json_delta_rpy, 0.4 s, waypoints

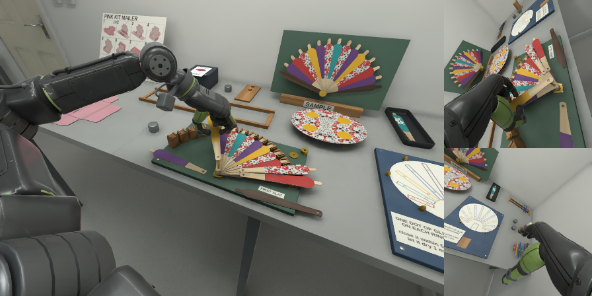R 440 -385 1163, 0 0 -100, 100 0 0, 96, tips 15 -12 123, 21 106 124, 4 106 125, -13 107 122, -28 104 102. L 433 313 939, 13 7 -99, -64 77 -3, 10, tips 18 -28 107, 18 -63 108, 7 -44 69, -10 -41 61, -22 -40 56. Base. Head 35 40. Camera 90 49 1252, 63 44 -64, 58 -82 0

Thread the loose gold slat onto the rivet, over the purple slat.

{"left": {"position": {"x": 0.9, "y": -1.2, "z": -0.5}, "grip": 0.08, "thumb": {"thumb_x": -0.5, "thumb_y": -0.3, "thumb_z": -0.7}, "index": {"index_x": 0.5, "index_y": 2.9, "index_z": -1.5}, "middle": {"middle_x": 0.0, "middle_y": 0.0, "middle_z": -0.1}, "ring": {"ring_x": -0.2, "ring_y": 0.7, "ring_z": 0.6}, "little": {"little_x": 0.3, "little_y": 0.0, "little_z": -0.1}}, "base": {"forward": 0.1, "left": 0.0, "turn_left": 0.0}}
